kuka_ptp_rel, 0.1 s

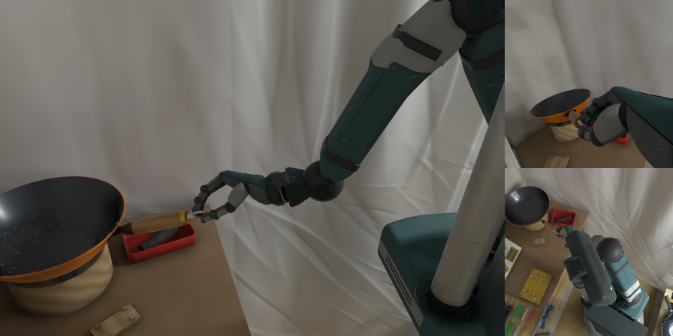R joints -75 22 135 -49 62, 168 544 1006, -34 78 -53, 86 48 17, 8, tips 15 35 124, 24 58 124, 6 59 124. Torso joints 611. Base. Camera -425 505 1468, 85 -8 -52, -9 -100 1

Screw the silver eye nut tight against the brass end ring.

PTP_REL {A1 -0.20, A2 0.66, A3 0.22, A4 -0.25, A5 11.06}
GRIP(0.0)
